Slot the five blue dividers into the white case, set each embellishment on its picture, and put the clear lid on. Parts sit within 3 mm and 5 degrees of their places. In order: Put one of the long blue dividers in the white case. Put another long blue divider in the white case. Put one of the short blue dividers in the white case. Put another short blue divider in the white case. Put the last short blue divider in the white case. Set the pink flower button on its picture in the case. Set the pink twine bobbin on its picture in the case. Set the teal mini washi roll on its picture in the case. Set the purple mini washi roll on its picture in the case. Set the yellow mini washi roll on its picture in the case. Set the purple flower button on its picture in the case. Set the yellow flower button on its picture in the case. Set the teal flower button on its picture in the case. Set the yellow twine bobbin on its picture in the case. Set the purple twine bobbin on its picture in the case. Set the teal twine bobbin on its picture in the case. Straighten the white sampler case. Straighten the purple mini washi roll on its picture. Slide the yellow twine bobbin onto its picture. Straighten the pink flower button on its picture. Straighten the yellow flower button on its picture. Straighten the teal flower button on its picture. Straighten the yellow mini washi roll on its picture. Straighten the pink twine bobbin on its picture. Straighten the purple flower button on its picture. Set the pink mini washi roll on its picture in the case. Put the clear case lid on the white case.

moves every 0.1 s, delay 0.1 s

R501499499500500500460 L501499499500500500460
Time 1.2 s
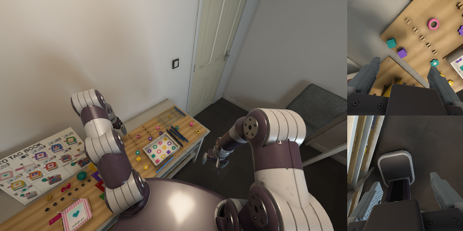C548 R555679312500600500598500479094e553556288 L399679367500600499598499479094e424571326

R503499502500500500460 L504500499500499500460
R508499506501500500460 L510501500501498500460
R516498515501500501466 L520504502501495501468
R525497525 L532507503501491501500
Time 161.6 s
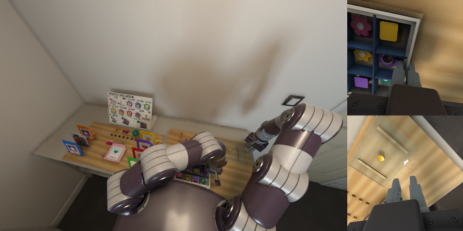C548 R613675332500600500562500421019e587563298 L556711308500600500598499479009e523593295

L499501499501500500500
hold
L499499499500500500500
hold
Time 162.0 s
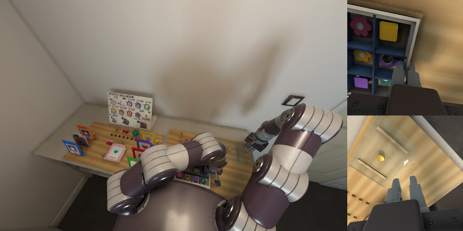C548 R613675332500600500562500421019e587563298 L556712308500600500598500478009e523593295

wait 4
L498498499
hold
hold
hold
L499499498
L499501498
L499502498
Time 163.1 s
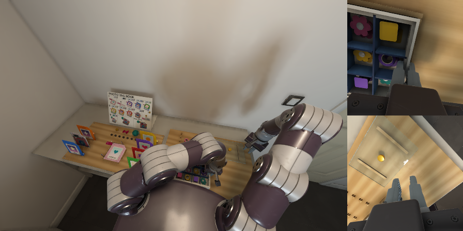C548 R613675332500600500562500421019e587563298 L556712308500600500598500478009e523594295

hold
L499501498
hold
hold
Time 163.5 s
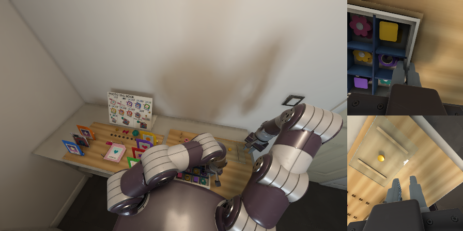C548 R613675332500600500562500421019e587563298 L556713308499600500598501478009e524594295

hold
L499500498500500499510
L499500498500500499508
hold
hold
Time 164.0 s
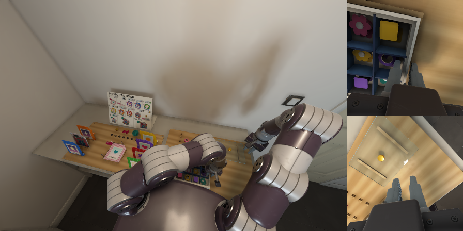C548 R613675332500600500562500421019e587563298 L556713308500600500598500478017e524595295

L499493500
L499483500
L496476501
L491475503
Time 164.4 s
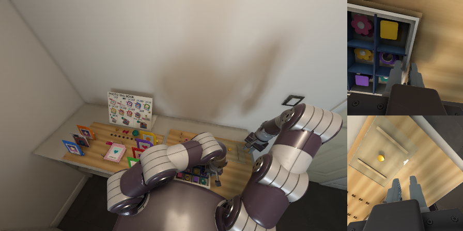C548 R613675332500600500562500421019e587563298 L556710308500600500598500478017e523592294

L485483506
L481497508
L482505508500500501483
L487506506
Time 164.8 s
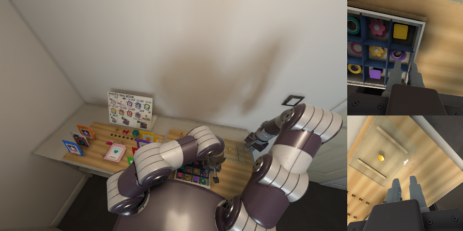C548 R613675332500600500562500421019e587563298 L551704310501600500598499478017e519585296

L492503503
hold
L498499499
hold
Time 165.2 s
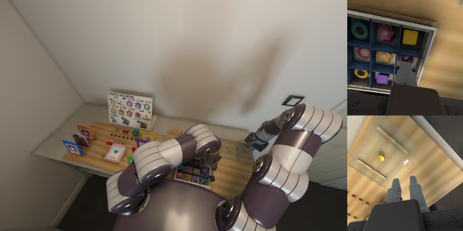C548 R613675332500600500562500421019e587563298 L547705312500600500598500478000e518586298

hold
hold
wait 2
L499503499
L499508500
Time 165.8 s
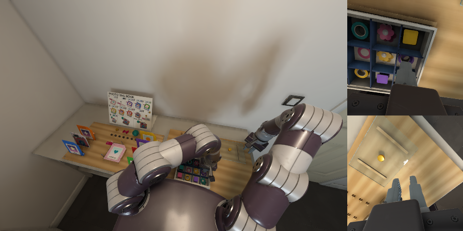C548 R613675332500600500562500421019e587563298 L547706312500600500598500478000e518586298

L499516500
L499521500
L499518499
L499511499500500500500
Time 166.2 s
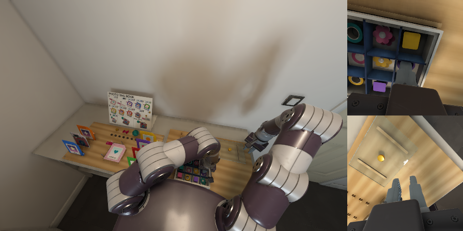C548 R613675332500600500562500421019e587563298 L547713312499600500598501478000e520593299

L499505499
hold
L500500497
L502500494
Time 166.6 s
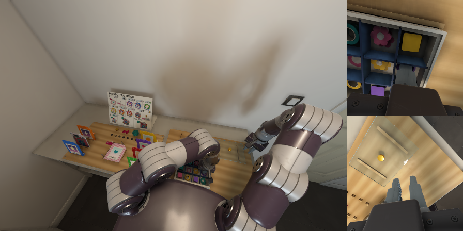C548 R613675332500600500562500421019e587563298 L548715312499600500598501478000e521594299

L503501492
L502500493
L500496495
L500492497
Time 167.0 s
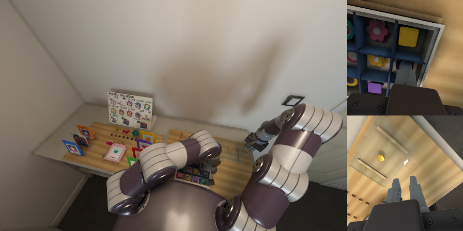C548 R613675332500600500562500421019e587563298 L549715310499600500598501478000e522594297

L500484499
L499479499
L499480500
L498487500
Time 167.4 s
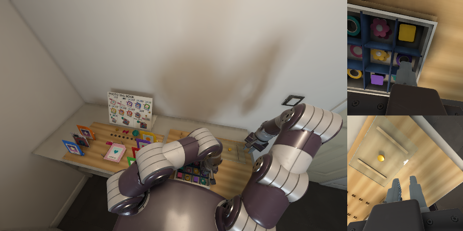C548 R613675332500600500562500421019e587563298 L549708309500600500598500478000e520589296

L499493500
hold
hold
hold
hold
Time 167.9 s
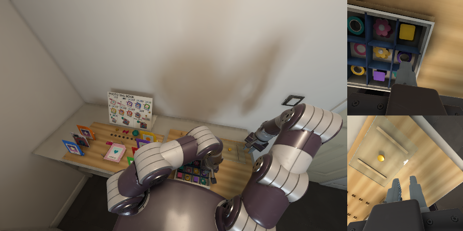C548 R613675332500600500562500421019e587563298 L549706310499600500598501478000e519586296

hold
L498500499
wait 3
L499503501
L498508503
L498515503
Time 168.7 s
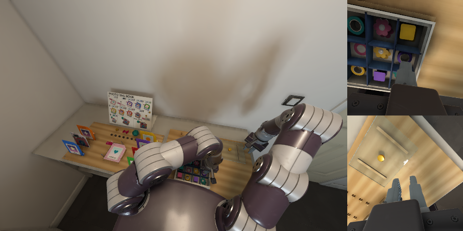C548 R613675332500600500562500421019e587563298 L549707310499600500598501478000e520588297

L498519501
L498517500
L499511500
L499505499500500499500
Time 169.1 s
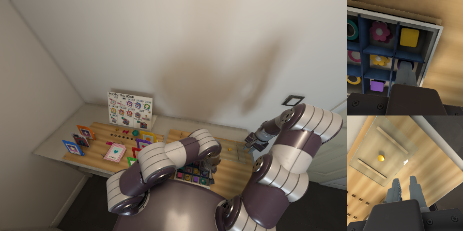C548 R613675332500600500562500421019e587563298 L548714311499600500598501478000e521594298

hold
L500501496
L501500494
L500497495
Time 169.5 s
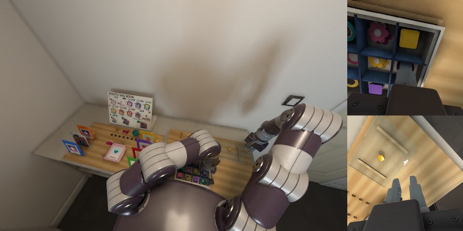C548 R613675332500600500562500421019e587563298 L549715310500600500598500478000e522594297

L500492497
L499483499
L498478499
L499481500
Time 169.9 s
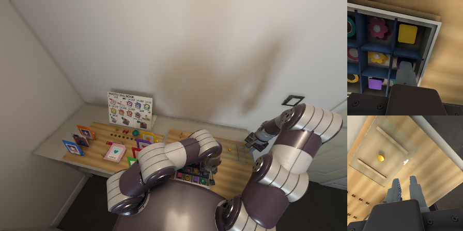C548 R613675332500600500562500421019e587563298 L548711309500600500598500478000e521591297

L499488500
L499493500
hold
hold
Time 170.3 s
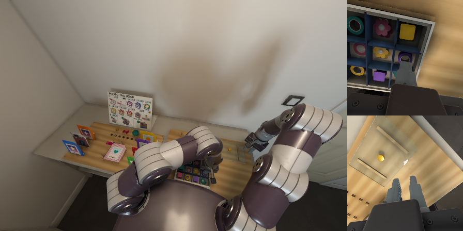C548 R613675332500600500562500421019e587563298 L549706310500600500598500478000e519586296

hold
L499503499
L499508498
L499516498
L500520499
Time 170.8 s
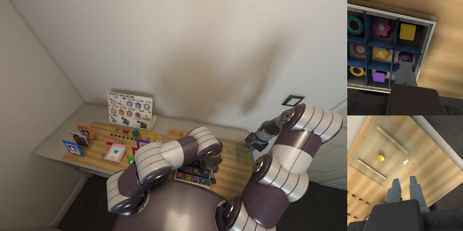C548 R613675332500600500562500421019e587563298 L549707309500600499598500478000e520588296

L499517499
L499511499
L499505499
hold
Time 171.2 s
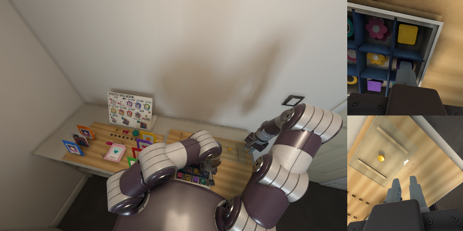C548 R613675332500600500562500421019e587563298 L549715309500600499598500478000e522594297

L499501500
L498500502
L498497502
L499492501
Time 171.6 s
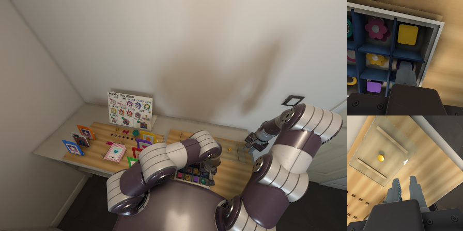C548 R613675332500600500562500421019e587563298 L549715310500600499598500478000e521594298

L499484500
L499478499
L499480498
L499487498
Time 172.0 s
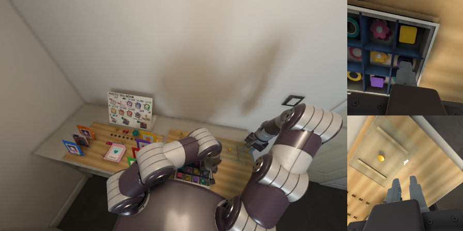C548 R613675332500600500562500421019e587563298 L549708310500600500598500478000e520587297

L499493499
hold
hold
hold
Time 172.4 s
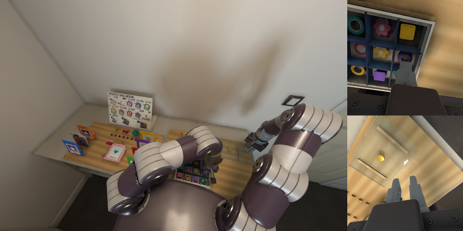C548 R613675332500600500562500421019e587563298 L549706310500600499598500478000e519586296

L499498505
L500496513
L502496525
L502498534501500500500
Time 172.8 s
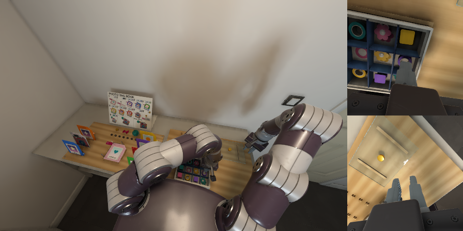C548 R613675332500600500562500421019e587563298 L549705314500600499598500478000e519586298

L502499531
L501499521
L500498510
hold
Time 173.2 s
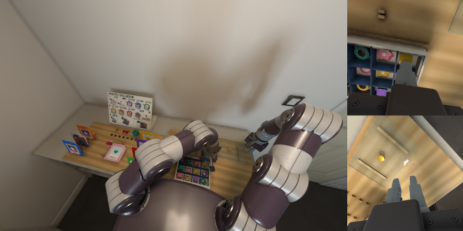C548 R613675332500600500562500421019e587563298 L550705325500600500598500478000e517589304

hold
hold
L499507500
L499514500
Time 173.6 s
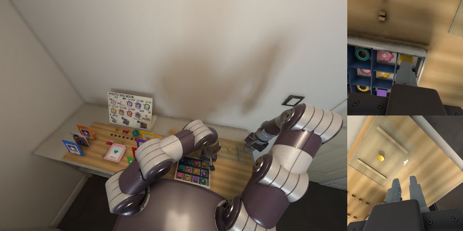C548 R613675332500600500562500421019e587563298 L550705325500600500598500478000e517589305

L499518500
L499516500
L498510499
L499503498
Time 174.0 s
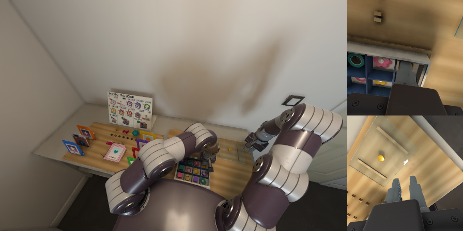C548 R613675332500600500562500421019e587563298 L550712325499600500598501478000e519595306

L500501495500501500500
L502501492500503500500
L503501491500503500500
L503500491500502500500
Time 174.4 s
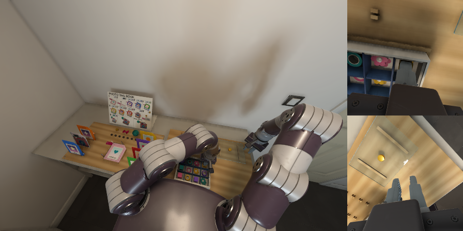C548 R613675332500600500562500421019e587563298 L551712324500600500597500476000e519595305

L501494493
L499486497
L498481500500498499500
L498482501500497500500
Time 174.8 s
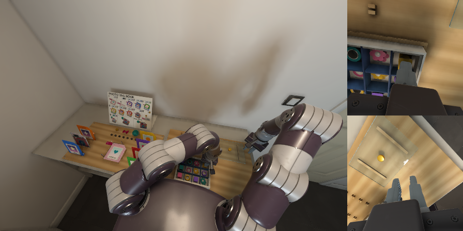C548 R613675332500600500562500421019e587563298 L552707322500600500597500476000e519591303

L498489500500497500500
hold
hold
L500499500
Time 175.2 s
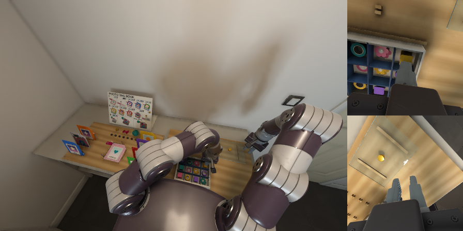C548 R613675332500600500562500421019e587563298 L551705322500600500598500478000e518589303

L500500500
L500506499
L500513497
L500516497
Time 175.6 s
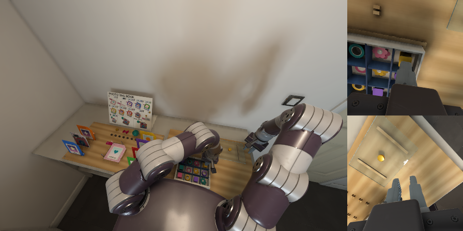C548 R613675332500600500562500421019e587563298 L552708322500600500598500478000e519591303

L499516499
L499510499
L499503500
L498501501
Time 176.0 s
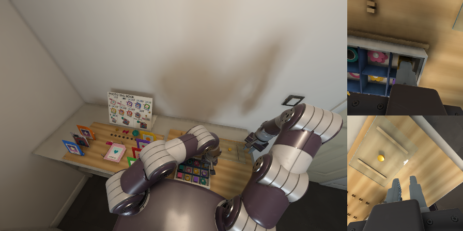C548 R613675332500600500562500421019e587563298 L552712322500600500598500478000e520595303

L497500502500501500500
L497494501
L498486500
L499481499
